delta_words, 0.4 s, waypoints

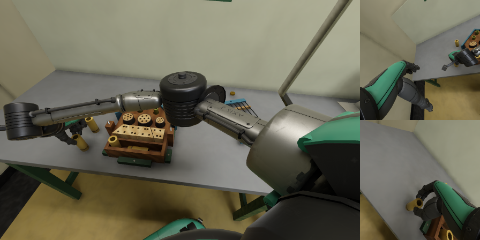R -346 428 291, 0 100 0, -24 0 97, 23, tips 15 29 124, 23 67 125, 6 67 125, -10 41 57, -22 41 52. L -464 108 89, 0 100 0, 32 0 -95, 96, tips 15 12 123, 21 -106 124, 4 -106 125, -13 -107 122, -28 -104 102. Base. Head -28 43. Camera 504, 3 74 67, 100 -5 0

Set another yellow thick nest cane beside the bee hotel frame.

R right 1 up 32 close 15t501510497i499495499m500495498r499501499l500501500 B500500500
